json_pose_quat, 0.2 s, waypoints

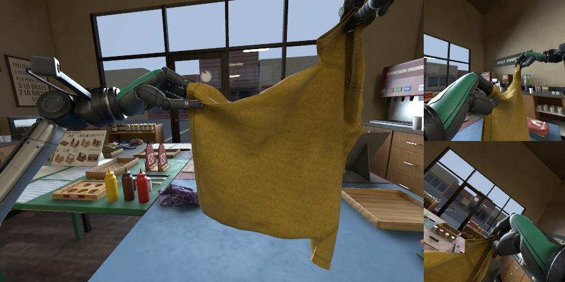R 572 -176 560, 80 7 -60, 60 5 80, 0, tips 15 43 122, 21 55 125, 4 54 124, -13 51 121, -28 52 109. L 543 83 439, 4 -92 -40, -58 31 -75, 0, tips 15 -45 122, 22 -53 126, 4 -54 124, -13 -49 122, -27 -51 109. Base. Head 8 -4. Camera 217 12 432, 97 14 -19, 13 -99 -4
{"right": {"position": [0.572, -0.176, 0.560], "rotation": [0.302, 0.602, 0.660, 0.331], "gripper": 0.000, "thumb": [0.015, 0.043, 0.122], "index": [0.021, 0.055, 0.125], "middle": [0.004, 0.054, 0.124], "ring": [-0.013, 0.051, 0.121], "little": [-0.028, 0.052, 0.109]}, "left": {"position": [0.543, 0.083, 0.439], "rotation": [0.153, 0.265, -0.793, 0.526], "gripper": 0.000, "thumb": [0.015, -0.045, 0.122], "index": [0.022, -0.053, 0.126], "middle": [0.004, -0.054, 0.124], "ring": [-0.013, -0.049, 0.122], "little": [-0.027, -0.051, 0.109]}, "base": [0.000, 0.000, 0.000], "head": [0.139, -0.072]}

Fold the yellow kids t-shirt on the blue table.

{"right": {"position": [0.572, -0.181, 0.559], "rotation": [0.302, 0.601, 0.662, 0.333], "thumb": [0.017, 0.057, 0.116], "index": [0.020, 0.046, 0.122], "middle": [0.004, 0.052, 0.123], "ring": [-0.013, 0.051, 0.122]}, "left": {"position": [0.547, 0.090, 0.461], "rotation": [0.094, 0.295, -0.806, 0.504], "thumb": [0.017, -0.056, 0.117], "index": [0.020, -0.041, 0.120], "middle": [0.004, -0.051, 0.123], "ring": [-0.013, -0.050, 0.122], "little": [-0.028, -0.052, 0.109]}}
